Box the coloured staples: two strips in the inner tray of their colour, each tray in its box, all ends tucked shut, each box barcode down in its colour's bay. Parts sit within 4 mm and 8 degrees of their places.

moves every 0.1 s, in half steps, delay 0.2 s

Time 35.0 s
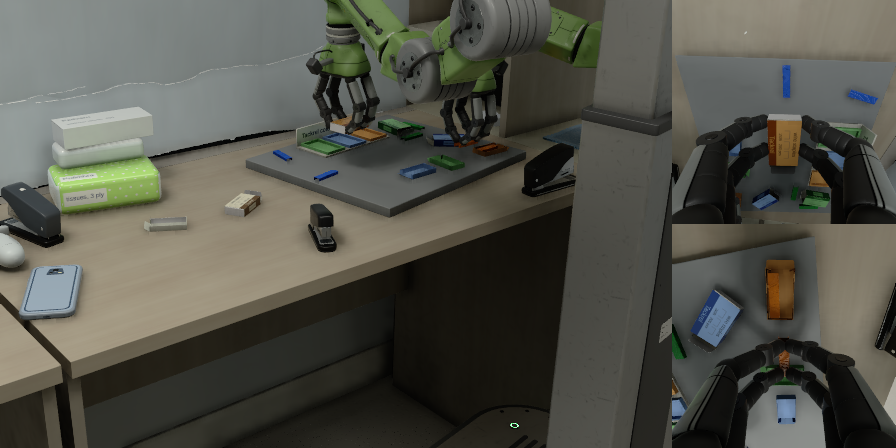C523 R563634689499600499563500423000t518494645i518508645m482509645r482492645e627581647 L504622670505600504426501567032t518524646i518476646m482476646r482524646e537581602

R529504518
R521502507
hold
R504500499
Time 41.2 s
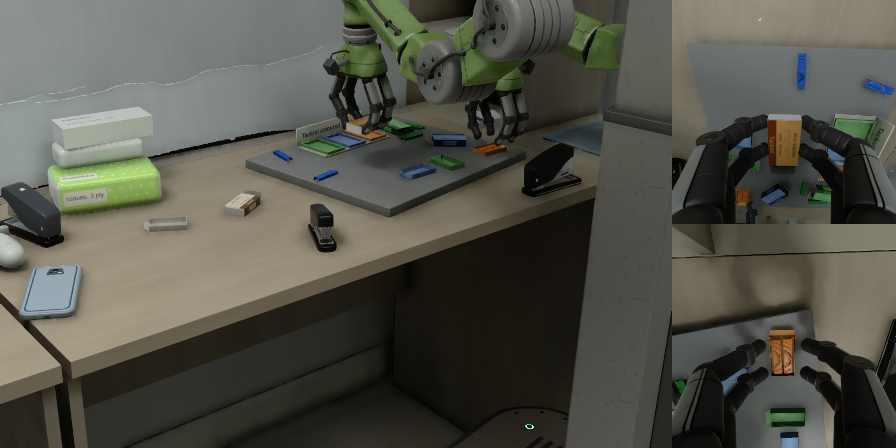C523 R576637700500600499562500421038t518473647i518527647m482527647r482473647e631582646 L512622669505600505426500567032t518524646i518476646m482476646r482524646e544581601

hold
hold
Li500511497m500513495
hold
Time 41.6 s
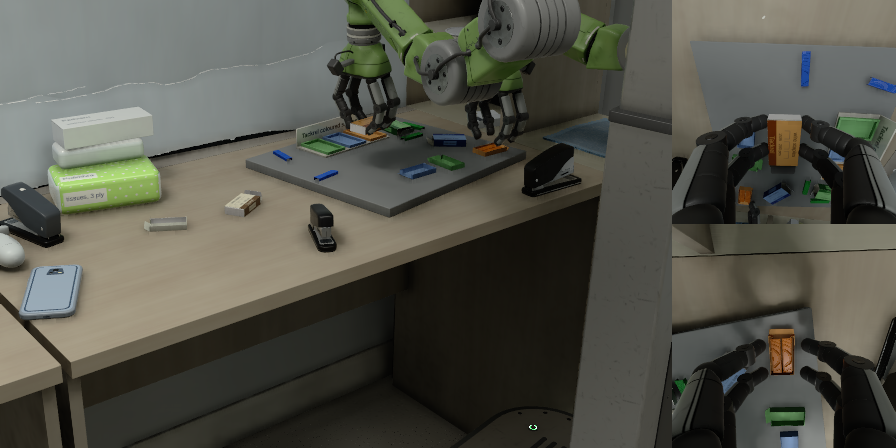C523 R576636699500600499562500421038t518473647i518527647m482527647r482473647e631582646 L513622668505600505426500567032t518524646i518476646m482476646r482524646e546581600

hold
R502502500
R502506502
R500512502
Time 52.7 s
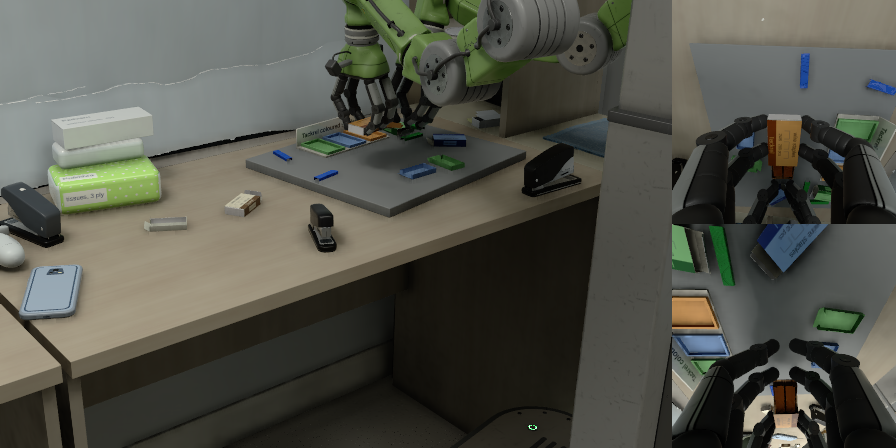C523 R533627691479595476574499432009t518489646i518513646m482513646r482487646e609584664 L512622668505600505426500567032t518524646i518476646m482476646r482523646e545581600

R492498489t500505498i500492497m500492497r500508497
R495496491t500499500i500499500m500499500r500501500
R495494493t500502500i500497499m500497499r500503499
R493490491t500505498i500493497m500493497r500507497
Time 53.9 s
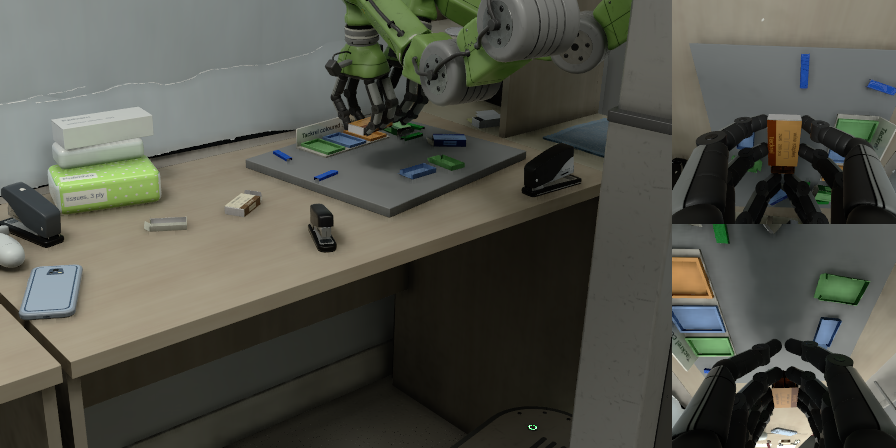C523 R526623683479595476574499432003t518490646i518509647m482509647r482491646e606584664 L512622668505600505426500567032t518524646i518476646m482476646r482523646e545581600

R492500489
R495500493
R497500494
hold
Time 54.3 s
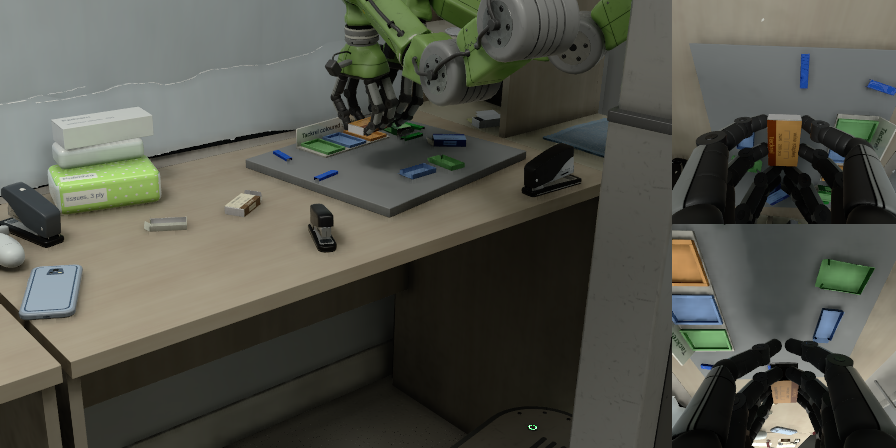C523 R524623681479595476574499432003t518490646i518509647m482509647r482491646e604584664 L512622668505600505426500567032t518524646i518476646m482476646r482523646e545581600

R502498498502500500500 Li500512496m500513496r500487496
R502494502506500497500
R505492503507500493500
R507498505
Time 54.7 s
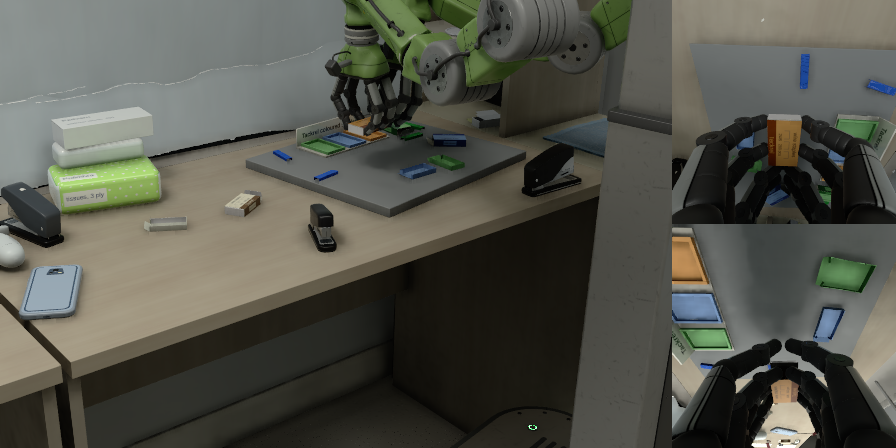C523 R523623680480595477574500432003t518490646i518509647m482509647r482491646e604584663 L512622668505600505426500567032t518524646i518476646m482476646r482523646e545581600

R507502505
R509506507
R511504508498498502500
R512500510497498505500
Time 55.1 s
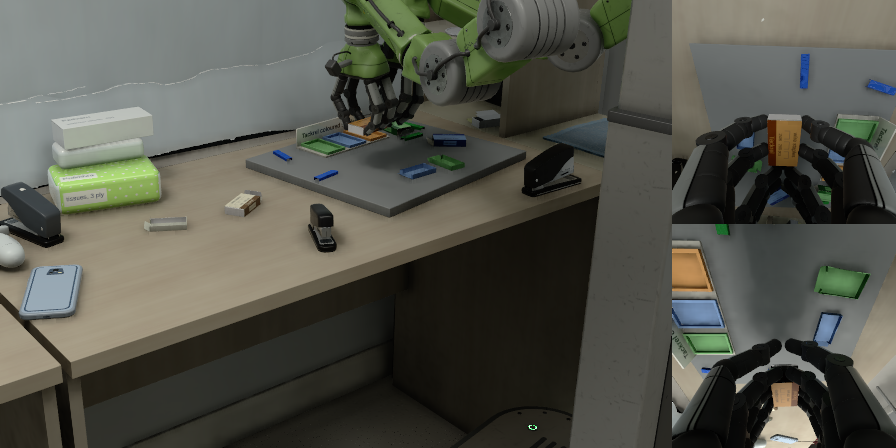C523 R524623682482596480574499432003t518490646i518509647m482509647r482491646e603583664 L512622668505600505426500567032t518524646i518476646m482476646r482523646e545581600

R512496510497500505500
R512498510
R511500508498500502500
R507502505
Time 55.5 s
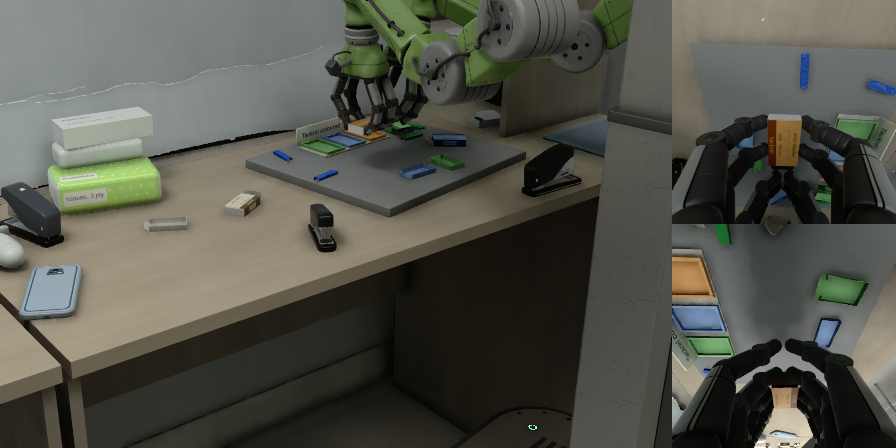C523 R527623684480595477574500433003t518490646i518509647m482509647r482491646e605583664 L512622668505600505426500567032t518524646i518476646m482476646r482523646e545581600

R502504502498500500500
R500504500
hold
R502500498
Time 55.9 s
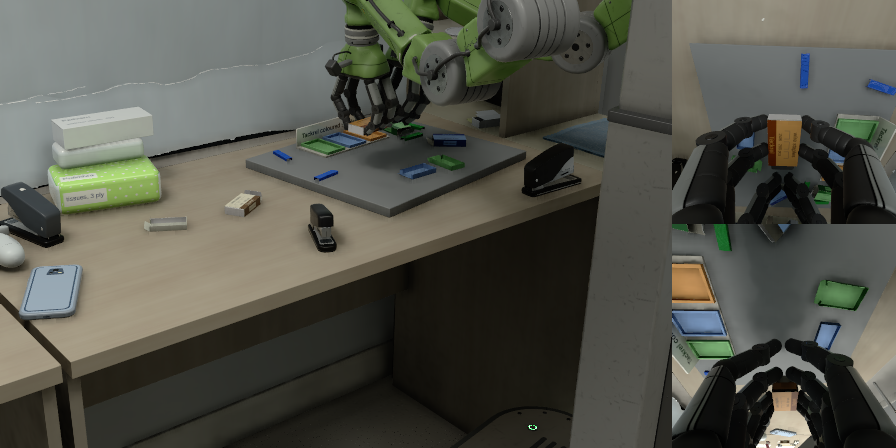C523 R528624685479595476574499433003t518490646i518509647m482509647r482491646e606584664 L512622668505600505426500567032t518524646i518476646m482476646r482523646e545581600

hold
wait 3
R502504500492498513500
R504508499485496524500
R502506498491490522500
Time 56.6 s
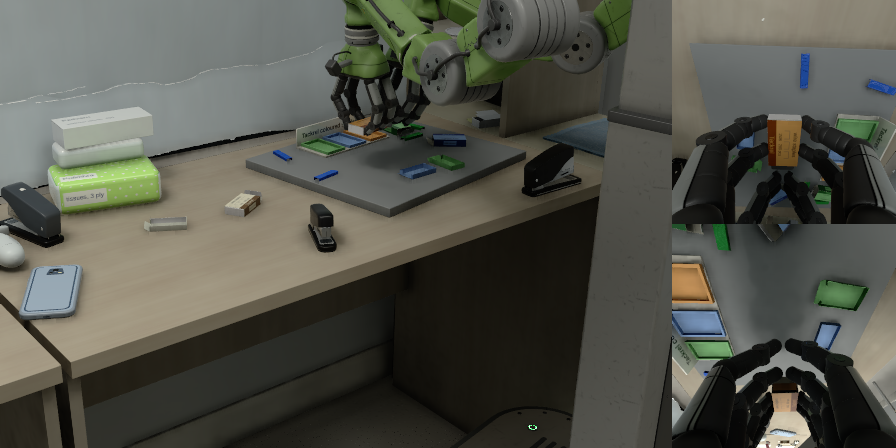C523 R528624685479595476574499433003t518490646i518509647m482509647r482491646e606584664 L512622668505600505426500567032t518524646i518476646m482476646r482523646e545581600

R495500497502482514500
R489498494515476508500
R489496494525472506500
R489494494527470508500
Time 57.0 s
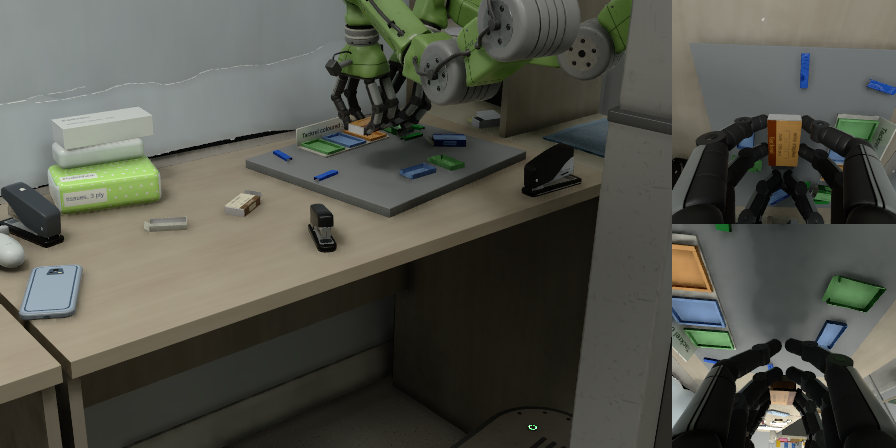C523 R527625685469590469579506439003t518490646i518509647m482509647r482491646e609586663 L512622668505600505426500567032t518524646i518476646m482476646r482523646e545581600

R491494495524470511500
R494496499516472514500
R498496500507474517500
R498496502500476516500
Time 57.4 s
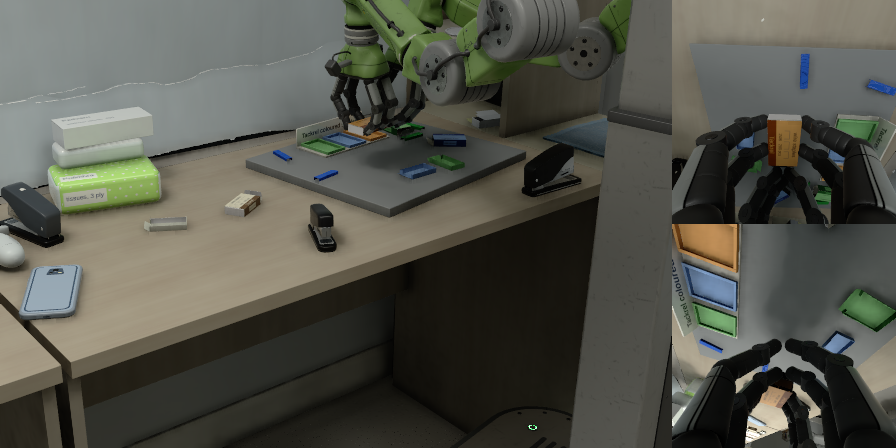C523 R524624684469593479589520459003t518490646i518509647m482509647r482491646e609586662 L512622668505600505426500567032t518524646i518476646m482476646r482523646e545581600

R497496505498478512500e501494504
R496494503501482508500
R498490498509488505500
R497490494516492502500
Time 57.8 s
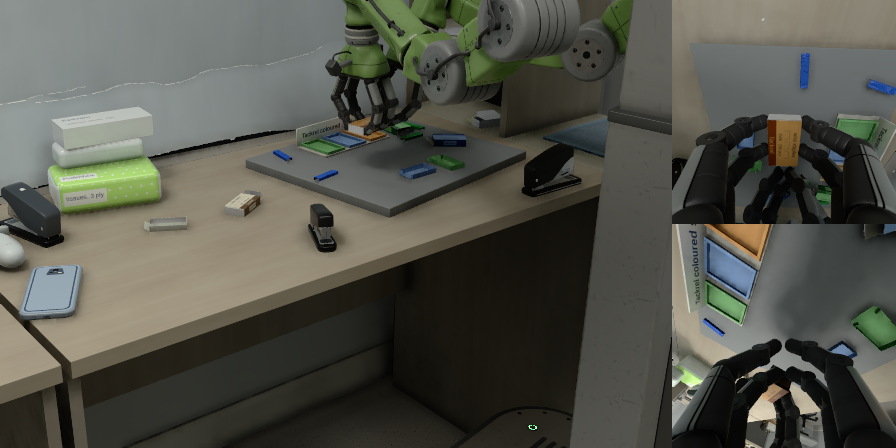C523 R523624685464590475592531476003t518490646i518509647m482509647r482491646e611586662 L512622668505600505426500567032t518524646i518476646m482476646r482523646e545581600

R497488492520496499500
R499490492522500499500 L502498498
R499492492520502499500
R497494492512504496500
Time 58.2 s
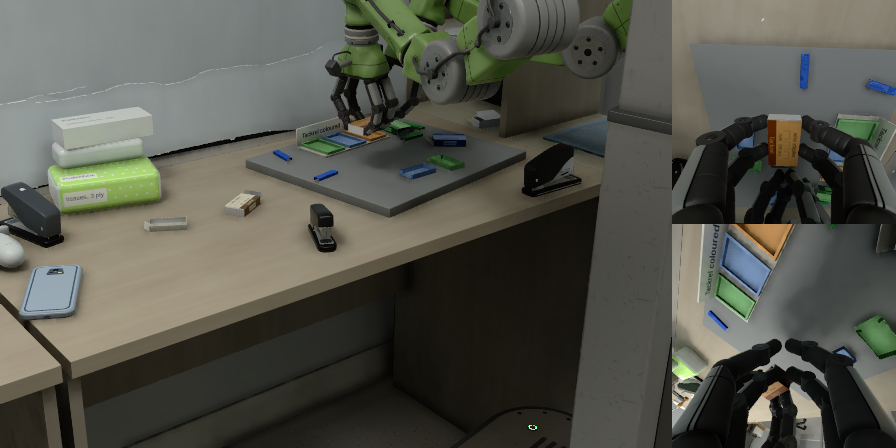C523 R522622684464591481593534486003t518490646i518509647m482509647r482491646e611585661 L512622668505600505426500567032t518524646i518476646m482476646r482523646e546581600

R497496492505506493500
R499496492500514490500
R501498492498520486500
R501496494498524486500
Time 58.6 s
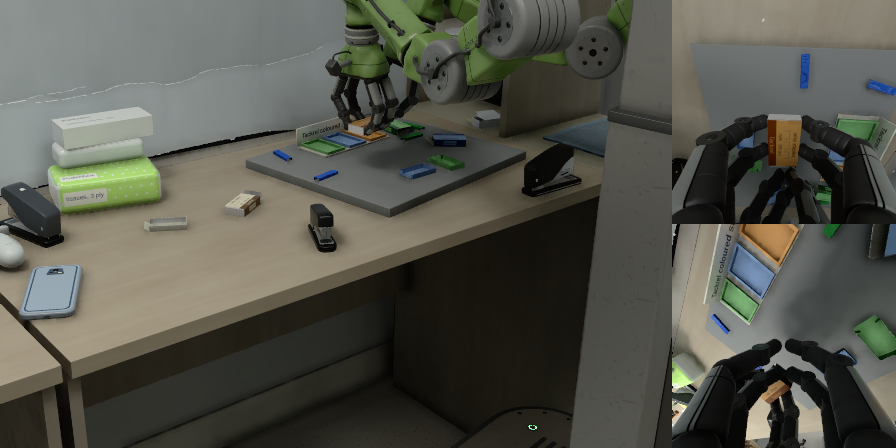C523 R522621683466594491593533487003t518490646i518509647m482509647r482491646e611585660 L512622668505600505426500567032t518524646i518476646m482476646r482523646e546581600

R501494494498526486500
R503496491499526492500
R505496493500526498500
R505494493501520504500
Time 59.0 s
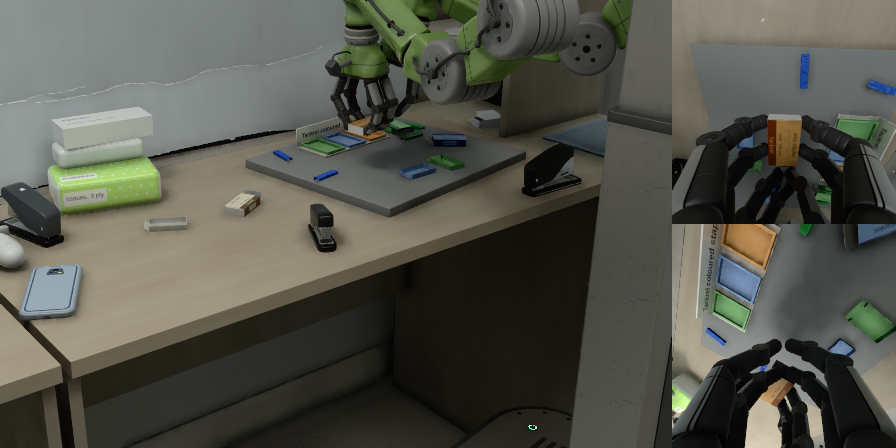C523 R522620682474596495593523470003t518490646i518509647m482509647r482491646e607583660 L512622668505600505426500567032t518524646i518476646m482476646r482523646e546581600

R505494495503518506500
R509498495502534502500
R513500494498550498500
R512504498490542489500
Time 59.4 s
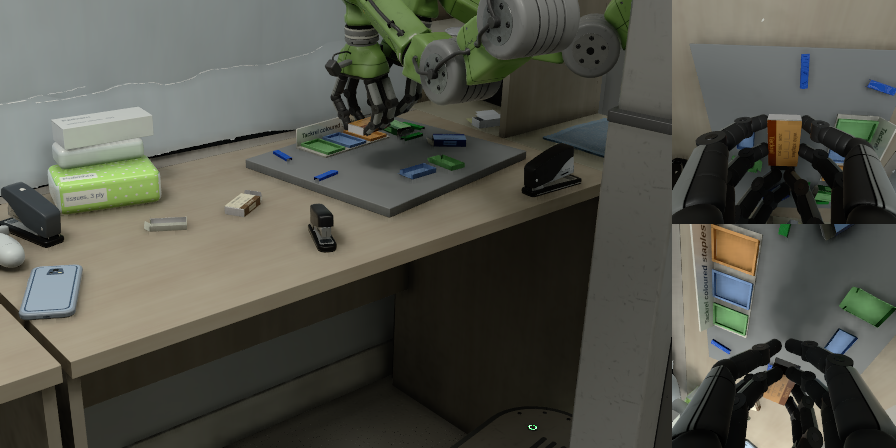C523 R523619681473596500586524456003t518490646i518509647m482509647r482491646e609584659 L512622668505600505426500567032t518524646i518476646m482476646r482523646e546581600

R507510503481524481500
R496510503476508477500
R492510499479500479500
R491504495488498486500
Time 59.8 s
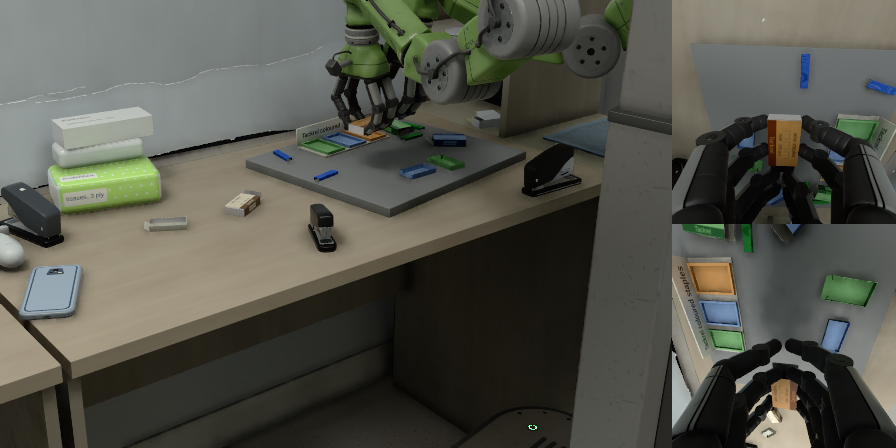C523 R525621681480598500572515432003t518490646i518509647m482509647r482491646e607584659 L512622668505600505426500567032t518524646i518476646m482476646r482523646e546581600

R493502493
hold
hold
R507496503
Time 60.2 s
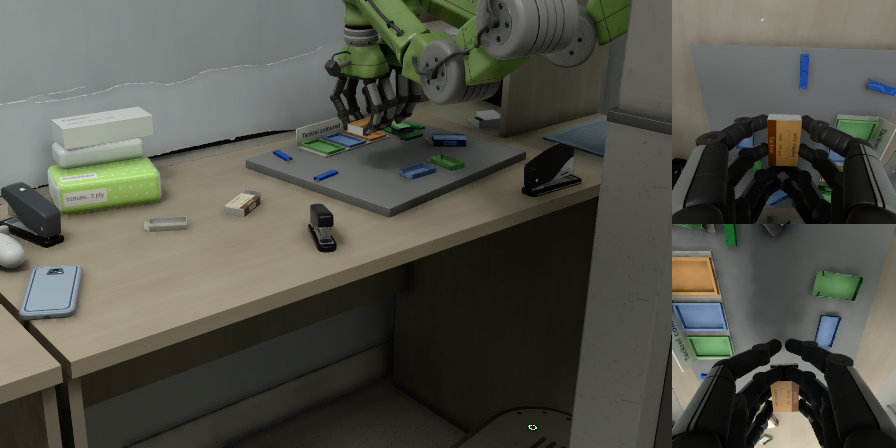C523 R523622680491599490573500432003t518490646i518509647m482509647r482491646e600581662 L512622668505600505426500567032t518524646i518476646m482476646r482523646e546581600

R512494510
R519488519
R521482521502500498500
R516488514
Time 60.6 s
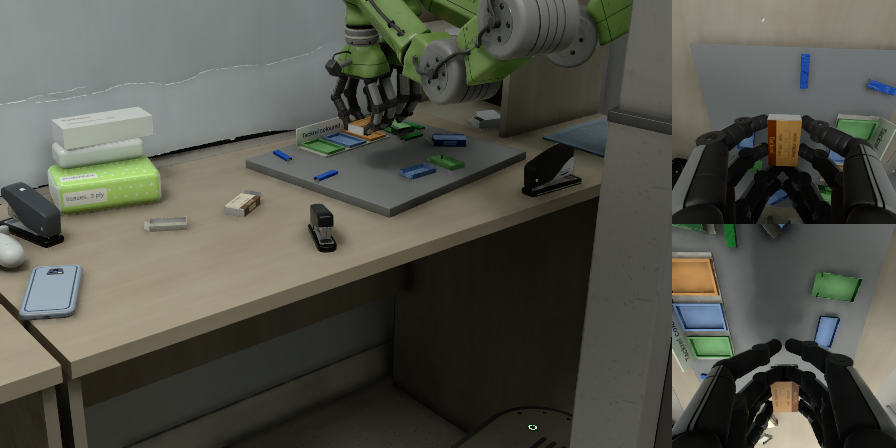C523 R524622681490599490573500432003t518490646i518509647m482509647r482491646e600580662 L512622668505600505426500567032t518524646i518476646m482476646r482523646e546581600

hold
R502498500
hold
hold
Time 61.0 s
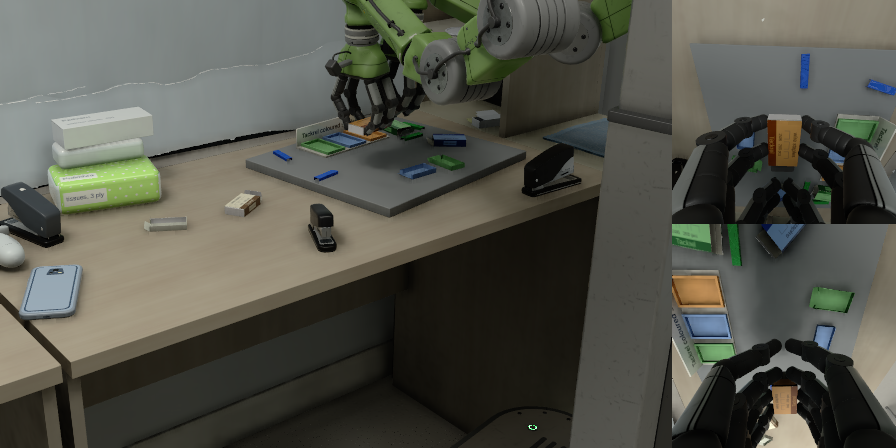C523 R527620684491599491573500432003t518490646i518509647m482509647r482491646e602579663 L512622668505600505426500567032t518524646i518476646m482476646r482523646e546581600

R495500493495500505500
R490502487489500510500
R490508485486500514500
R492514489486500514500
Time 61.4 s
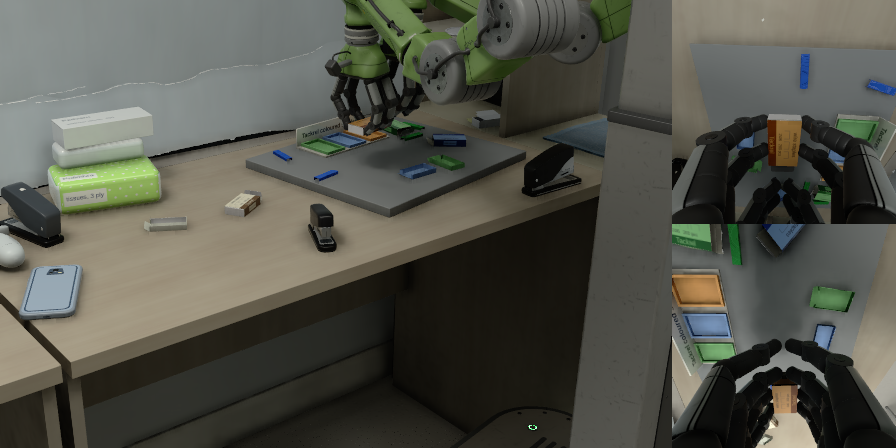C523 R527620684490599490573500432003t518490646i518509647m482509647r482491646e602580663 L512622668505600505426500567032t518524646i518476646m482476646r482523646e546581600

R499516494489500510500
R504512499
R507508505498500502500
R509504507498500502500
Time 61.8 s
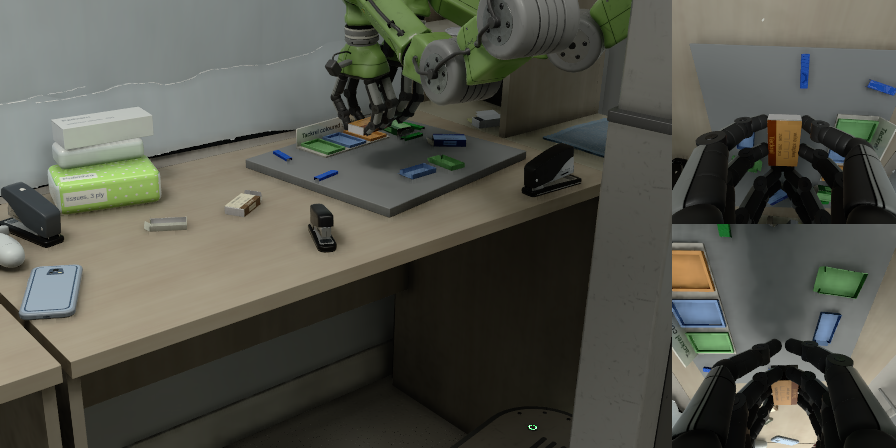C523 R524622681482596481573500432003t518490646i518509647m482509647r482491646e604583663 L512622668505600505426500567032t518524646i518476646m482476646r482523646e546581600

R511502508496500503500
R512498510496500503500
R512498510497500505500
R511498508
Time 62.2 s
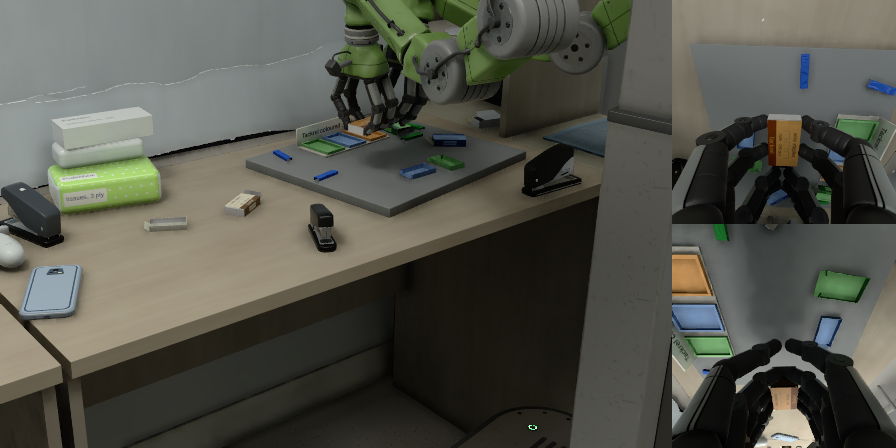C523 R526623683480596479573500432003t518490646i518509647m482509647r482491646e605584663 L512622668505600505426500567032t518524646i518476646m482476646r482523646e546581600

R507502505498500502500
R502504502
R502504500
hold
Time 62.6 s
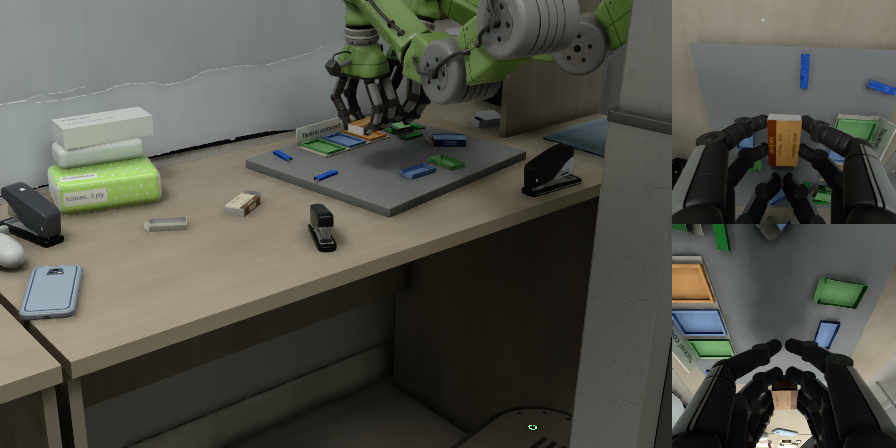C523 R528623685478595477573500432003t518490646i518509647m482509647r482491646e607584663 L512622668505600505426500567032t518524646i518476646m482476646r482523646e546581600

hold
hold
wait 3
R500502500492496511500
R500504500485492520500
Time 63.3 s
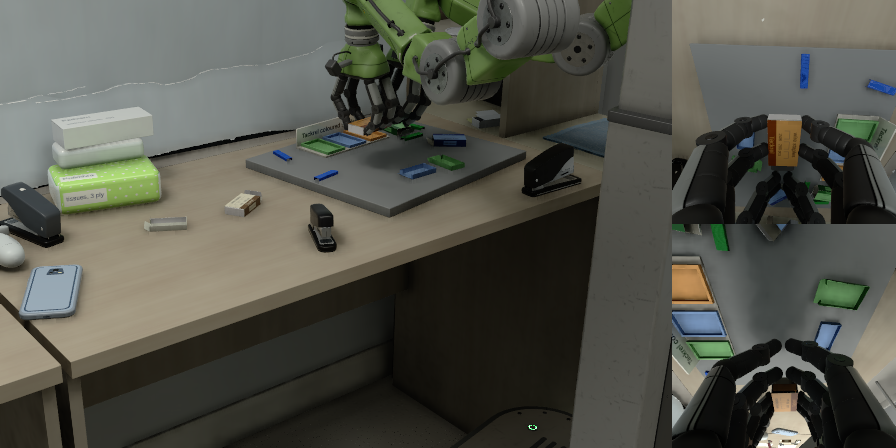C523 R528624685478595477573500432003t518490646i518509647m482509647r482491646e607584663 L512622668505600505426500567032t518524646i518476646m482476646r482523646e546581600

R498504498491486520500
R493500497502482514500
R491500495515476508500
R491498493525472506500
